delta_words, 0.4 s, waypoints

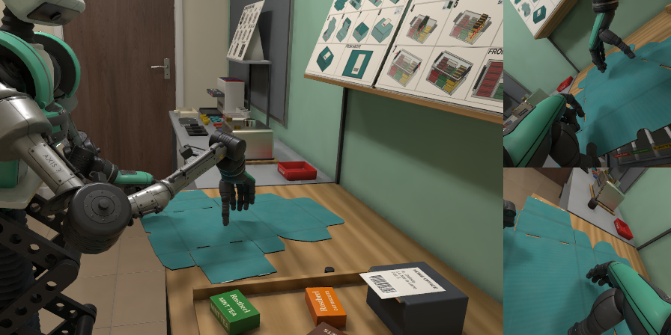R -39 411 1004, 0 100 -3, 20 2 98, 88, tips 15 -5 125, 21 99 126, 4 98 125, -13 99 122, -28 99 105. L -245 428 1048, 31 93 18, -82 36 -45, 30, tips 16 -16 107, 16 -79 108, 6 -43 75, -10 -40 66, -21 -39 60. Base. Camera 459, 1 28 96, 100 -3 0

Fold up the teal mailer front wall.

R left 15 down 29 away 11 tipaway 1 ccw 4 close 1t500500500i500500500m500500500r500500500l500500500 L left 15 down 15 near 6 tipaway 1 ccw 3 tipright 2 open 1t500500500i500499500m500500500r500500500l500500500 B500500500
